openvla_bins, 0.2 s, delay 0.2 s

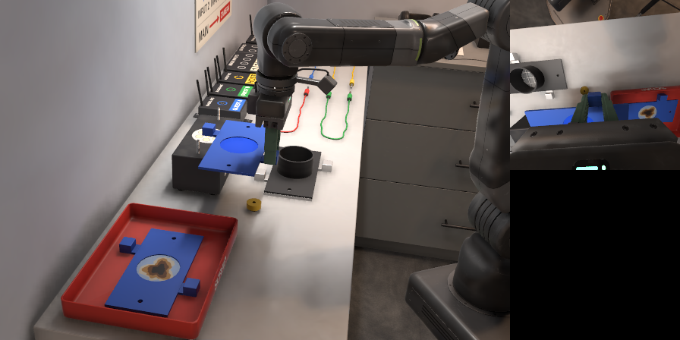R 30 -30 1059, -5 88 48, -19 46 -87, 23. Base. Camera 1483, 5 -87 -48

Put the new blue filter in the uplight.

113 111 156 128 128 128 0 128 128 128
